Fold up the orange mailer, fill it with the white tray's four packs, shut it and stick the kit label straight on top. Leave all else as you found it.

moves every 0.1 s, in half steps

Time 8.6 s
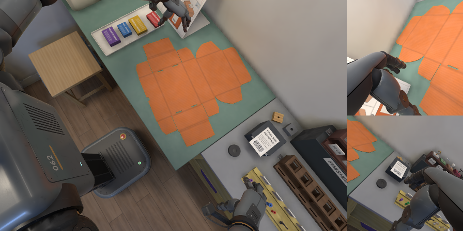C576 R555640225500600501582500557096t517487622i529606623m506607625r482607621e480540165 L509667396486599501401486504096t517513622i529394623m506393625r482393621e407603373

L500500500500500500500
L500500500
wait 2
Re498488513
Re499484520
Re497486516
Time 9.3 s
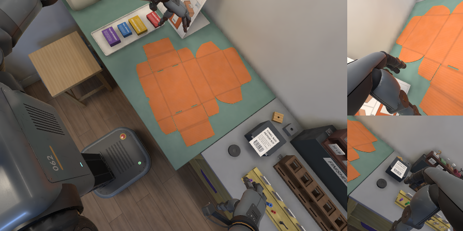C576 R555640224500600501582500557096t517487622i529606623m506607625r482607621e480538167 L509667396486599501401486503096t517513622i529394623m506393625r482393621e407603373

hold
R500500500e497492510
Re497492510
R498500501
hold
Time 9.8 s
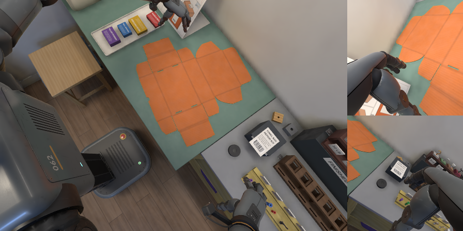C576 R555640225500600501583500556096t517487622i529606623m506607625r482607621e480536169 L509667396486599501401486503096t517513622i529394623m506393625r482393621e407603373

Re496496501
hold
R502500499
Re495504491
R500500500502500499500e496506482
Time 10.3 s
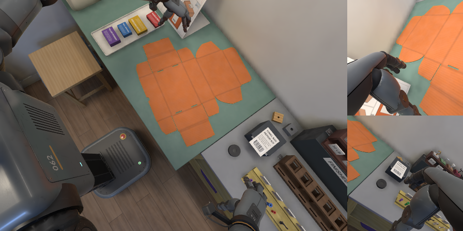C576 R555640225500600501583500556096t517487622i529606623m506607625r482607621e480535170 L509667397486599501401486503096t517513622i529394623m506393625r482393621e407603373

R500498500e494514470
R500502500t500502501i500498501m500497500r500497500e504502499 Lt500498501i500502501m500503500r500503500
R502514510498500501500t500508502i499492501m500492500r501492500e513490519 L500504500t500492502i499508501m500508500r501508500
R499526526496496501500t500511501i499489501m500488500r501488500e522548454 L499514503t500489501i499511501m500512500r501512500
R499542549497492503500t500511501i499488500m500488500r501488500e547590430 L499526503t500489501i499512500m500512500r501512500
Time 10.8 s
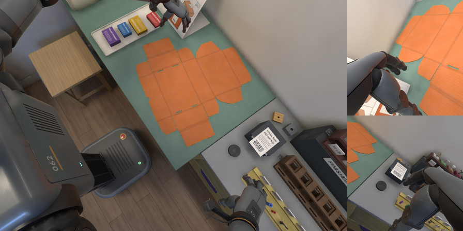C576 R557640228502600503583496556088t517494624i528598625m506599625r483599621e482538167 L509669397486599500401486504088t517506624i528402625m506401625r483401621e407604373

R485576569491488510500t500512500i499489500m500488500r501488500 L500528500t500488500i499511500m500512500r501512500
R481588583490486512500t500512500i499488500m500488500r501488500 L501532497t500488500i499512500m500512500r501512500
R500572583493488505500t500512500i499490500m500489500r501489500 L503534497t500488500i499510500m500511500r501511500
R503568584496490501500i500495500m500498500r501494500 L500538500i500505500m500502500r501506500
R500568587497490503500t500499500i500499500m500499500r500499500 L497538503t500501500i500501500m500501500r500501500
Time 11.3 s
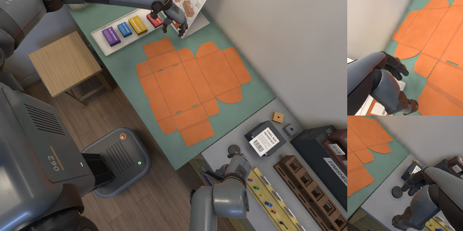C576 R555658246495600496577506564056t517510624i527582625m506583625r484582621e503580155 L509677396486599501401486503056t517490624i527418625m506417625r484418621e409608371

R498570588497490503500t500499500i500499500m500499500r500499500e551652546 L498536501t500501500i500501500m500501500r500501500
R500572587495490504500t501514498i499491499m500494499e544620563 L501534502t500486498i499509499m500506499
R499570585495490504500t500501500i500498500m500498500e537598572 L500532500t500499500i500502500m500502500
R497570586497490503500t500506500i500497500m500497500 L500530500t500494500i500503500m500503500
R498564582498490501500t499495500i500504500m500500501 L500526500t500505500i500496500m500499500
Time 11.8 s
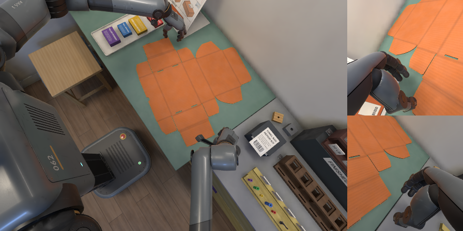C576 R555680272491599491569513571047t517516624i526578625m506580624r484581621e515614173 L509687397486599500401486503047t517484624i526422625m506420624r484419621e411612370

R499558573498492501500 L500522500t500503500
R499550562m500501500 L499520498m500499500
R499540551 L498520501
R500528536 L500516500
R500518523 L499508498
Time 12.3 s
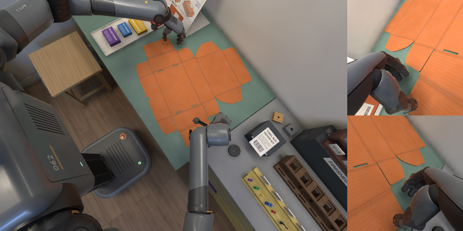C576 R555692288491599489566514574051t517513623i527580624m506581625r484581621e517625188 L509693397486599500401486503051t517487624i527420624m506419624r484419621e412615368

R500508511 L499504498
R499502503
hold
hold
hold
R500504500 L498504501
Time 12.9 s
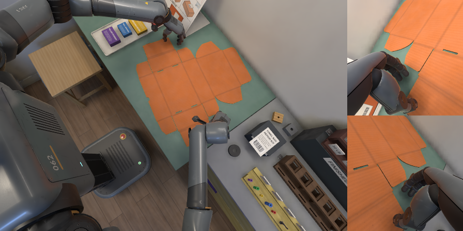C576 R554693289491599490566514574051t517513623i527581624m506581625r484581621e517627190 L509693397486599500401486503051t517487624i527420624m506419624r484419621e413615368

R500510500 L498510501
R500512500 L500512500
R500508500 L500508500
R499506498 L499506498
R499504498 L499504498
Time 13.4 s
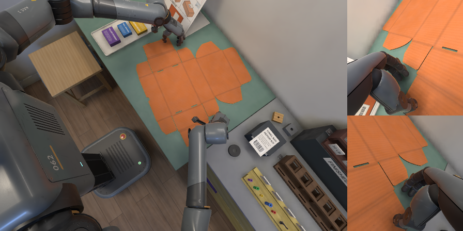C576 R554696289491599490566514574051t517513623i527581624m506581625r484581621e516628190 L509696397486599500401486503051t517487624i527420624m506419624r484419621e413616368

L500502500
hold
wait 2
R500502500 L500500500
L500502500
R499504498 L500504500
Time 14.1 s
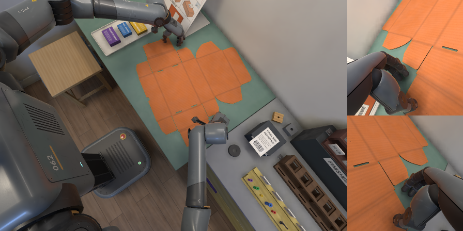C576 R554696289491599490566514574051t517513623i527581624m506581625r484581621e516628190 L509697397486599500401486503051t517487624i527420624m506419624r484419621e413617368

R499504498 L497504499
hold
L500500500
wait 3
R500502500 L500500500
L498502501
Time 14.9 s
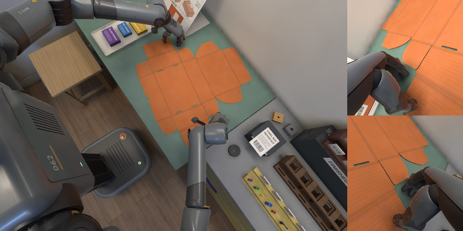C576 R554697289491599490566514574051t517513623i527580624m506581625r484581621e516628190 L509697397486599500401486503051t517487624i527420624m506419624r484419621e413617367

R498504501 L498504501
Ri500500501 L500504500
L500504500
L500504500500500500500i500500501
R499506498i500501500
hold
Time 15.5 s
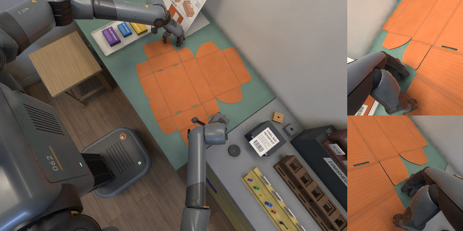C576 R554697289491599490567513574051t517513623i527580625m506581625r484581621e516628190 L509697397487599501401487503051t517487624i527421625m506419624r484419621e413617367

B499500500
Li500499500 B491500500
B478500500
Li500499500 B466500500
B464500500
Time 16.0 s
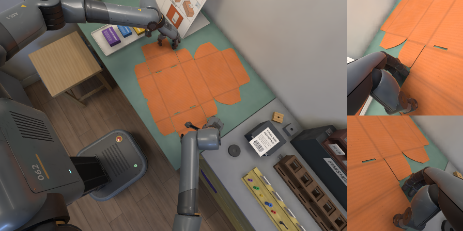C576 R546697283491599491567513573052t517513623i527584625m506581625r484581621e509628185 L500697391487599500401487503052t517487624i527418625m506419624r484419621e406617363

Ri500496500 Li500501500 B473500500
Ri500496500
Ri500499500 Li500501500
hold
hold
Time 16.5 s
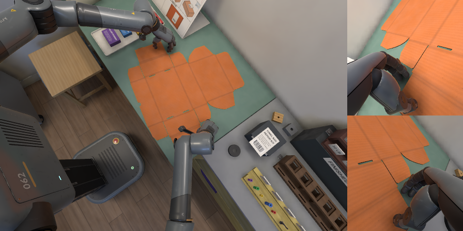C576 R542697281491599490566513574048t517513623i526576624m506580624r484581621e504628182 L497697388487599500401487504050t517487624i526422625m506419624r484419621e401617359

Ri501506500
Li500497500
Ri500504500
hold
hold
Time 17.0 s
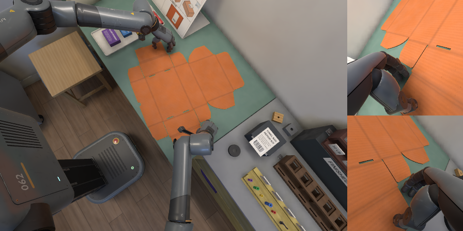C576 R542697280491599490566513574050t517513623i526579624m506580624r484581621e503628182 L496697388487599501401487503051t517487624i527421625m506419624r484419621e401617359

R500500500500500500500i500505501 L500502500500500500500
R497502497 L495502493
R493504492498500501500 L489502483501500502500i500497500
R488504485 L480504473i500498500
R485504482499496503500 L473504467499496503500i500499500
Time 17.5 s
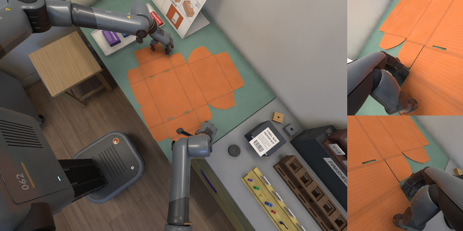C576 R540697278491599490566513574054t517513623i527586625m506581625r484581621e503628180 L493697384486599501401486503053t517487624i527417625m506419624r484419621e397617360

R482504479499494503500i500497500 L469504460499494503500
R480502475498492501500i500496500 L465502457500494500500i500501500
R480502473498492501500i500495500 L462502454500494500500i500502500
R480502473498492501500i500495500 L460502453499492503500
R481500471498492501500i500496500 L459500451499492503500
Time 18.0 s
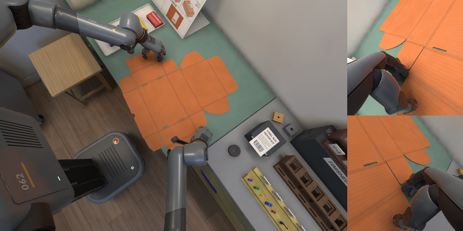C576 R535697272492599489561513578051t517513623i527581625m506581625r484581621e501626173 L483697372486599499401486496052t517487624i527419624m506419624r484419621e383616362

R482500468498492501500i500497500 L457500452500492500500i500501500
R482500468499492503500 L457500452500492500500
R482500468501492502500 L457500452500494500500
R483500470500492500500 L458500456500494500500
R485500471500492500500i500501500 L459504457498492501500
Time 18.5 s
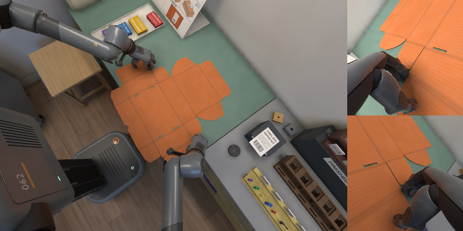C576 R530697263492599489554514583050t517513623i526579625m506581625r484581621e499621164 L471697359486599499402486489052t517487624i527419625m506419624r484419621e370615361

R487502475500494500500 L462504460498494501500
R487502477500494500500 L466506464500494500500
R489502481498494501500 L471506468
R490502484 L475504473499496503500
R494502489 L485504482
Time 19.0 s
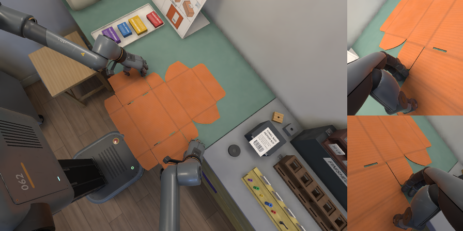C576 R527697258493599488551514585051t517513623i527580625m506581625r484581621e497618159 L463697351487599498402487484052t517487624i527419624m506419624r484419621e362615359

R496502495500498500500 L494504494
hold
R500502500 Li500501501
Ri500500499
R500502500498502501500 L497504499
L495506498501502502500
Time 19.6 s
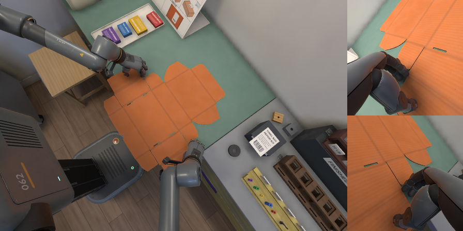C576 R527697257493599488551514585051t517513623i527581624m506581625r484581621e497617159 L463697350487599498402487484052t517487624i527419625m506419624r484419621e361615359

R500502500 L495506498
R498502501 L492506496
R497504499 L492504496499500503500
R497504499499498503500i500500501 L493504498i500501499
L496504499
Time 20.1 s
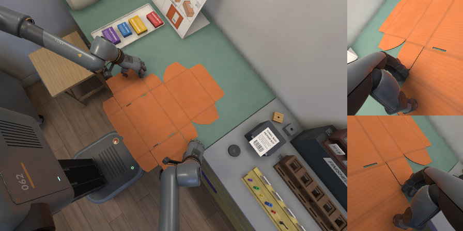C576 R527697257493599488550514585051t517513623i527580624m506581624r484581621e497617159 L461697349486599497402486484051t517487624i527420625m506419624r484419621e360614359

L498504501501500502500
hold
hold
R496494501500500500500 L499490498
R492482507500498500500 L497474492499500498500
